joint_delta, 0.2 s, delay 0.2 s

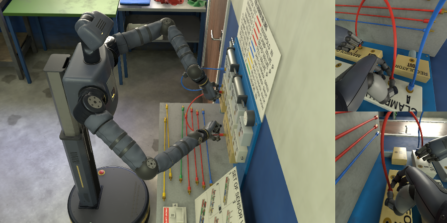R joints 56 33 -80 85 45 -10 -40, 649 -27 933, 81 15 -57, -5 98 18, 2, tips 18 33 107, 19 57 109, 6 43 67, -9 40 60, -21 40 54. L joints 100 32 -113 98 55 -62 -48, 645 173 1049, 79 50 -36, 0 59 81, 2, tips 19 -34 107, 19 -58 108, 6 -43 67, -10 -40 59, -21 -39 54. Torso joints 760. Base. Camera 407 -1213 2197, -2 73 -68, 100 4 1

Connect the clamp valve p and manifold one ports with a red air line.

R564482421442563549496498t502521487i504481486m500500497r499501498l500501498 L514492487480514516491498t501479487i504519488m500499496r499499498l500499498 T497 B500500500
